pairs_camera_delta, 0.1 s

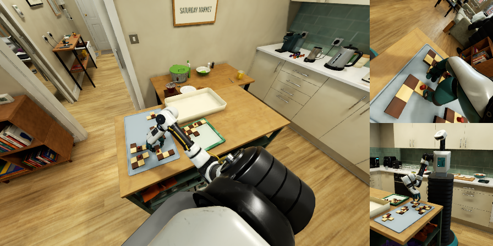R -155 138 694, 1 68 73, -87 36 -33, 26, tips 15 27 124, 24 67 126, 7 68 126, -10 40 66, -21 39 60. Base. Head -44 47. Camera 668, 0 -68 -73

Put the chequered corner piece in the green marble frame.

position x=-1 y=+4 z=+5 rotation rx=-0.1 ry=-0.4 rz=+0.4 grip=-1 thumb thumb_x=+0 thumb_y=+0 thumb_z=+0 index index_x=+0 index_y=-1 index_z=+0 middle middle_x=+0 middle_y=-1 middle_z=+0 ring ring_x=+0 ring_y=+0 ring_z=+0 little little_x=+0 little_y=+0 little_z=+0 | base forward=+0 left=+0 turn_left=+0.0
